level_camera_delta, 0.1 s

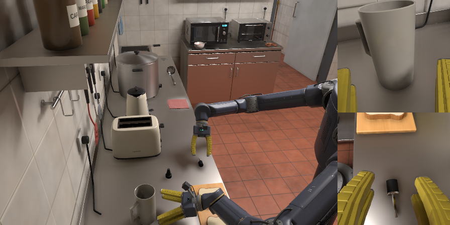R 170 882 1090, -5 71 -70, -100 0 7, 58. L -40 881 749, -97 24 8, 8 0 100, 110. Camera 945, 0 50 87, 100 0 0

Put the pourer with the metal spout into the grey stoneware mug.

R499513494500500500499 L480507502500499500500
